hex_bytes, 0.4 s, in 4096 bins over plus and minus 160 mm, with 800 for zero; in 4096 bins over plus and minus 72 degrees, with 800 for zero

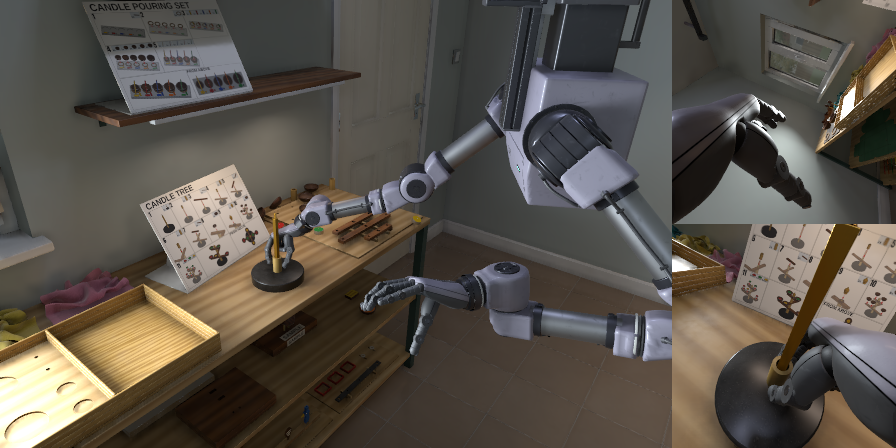R -176 793 1339, -16 94 -30, -89 -1 46, 36, tips 15 21 124, 23 72 125, 5 72 125, -11 40 65, -27 38 59. L 105 542 694, -67 61 -43, 74 62 -26, 96, tips 15 12 123, 26 -105 124, 5 -106 125, -16 -106 122, -40 -102 103. Base. Camera 851, 1 44 90, 100 -1 0

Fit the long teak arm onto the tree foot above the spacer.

6B57F96D4800800800A537FF80C8007F97F38008007F2800800800800800800800800800800800800800000800800800800800800800800800800800800800800800800800800
